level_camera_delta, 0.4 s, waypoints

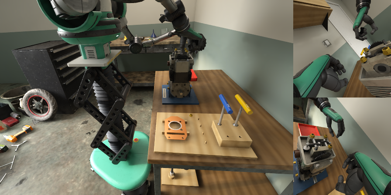R 196 183 697, 4 100 2, 85 -4 53, 12, tips 17 28 106, 18 66 107, 7 43 75, -10 40 66, -21 40 59. L 301 201 878, 27 81 -52, -35 59 73, 16, tips 15 -31 124, 21 -62 125, 4 -62 125, -12 -63 122, -28 -65 109. Base. Camera 1242, -3 51 86, 100 6 0

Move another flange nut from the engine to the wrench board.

R521490622500536500499t500500500i500500500m500500499r500500500l500500500 L501499501500500500501t500500500i500500500m500500500r500500500l500500500 B500500500
